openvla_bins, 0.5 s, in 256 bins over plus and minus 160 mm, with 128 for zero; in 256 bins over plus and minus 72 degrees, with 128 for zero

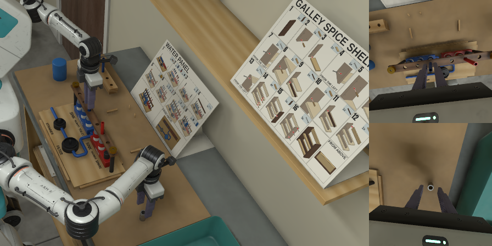R -136 287 1656, -15 71 69, 49 66 -57, 48. L -358 -75 1838, -15 70 69, 48 66 -57, 22. Base. Camera 1452, 15 -70 -69

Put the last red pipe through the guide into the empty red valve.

128 128 128 128 128 128 96 131 66 133 128 138 133 75 128 128 128
